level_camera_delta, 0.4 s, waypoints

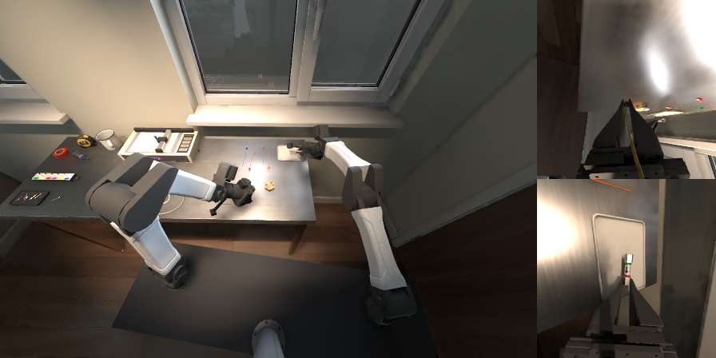R 157 670 653, -17 79 58, 16 -56 81, 12. L -85 684 370, 61 72 32, -50 4 86, 8. Camera 716, 0 81 58, 100 0 0

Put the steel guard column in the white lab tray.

R500501500500500500490 L500504500500500500492
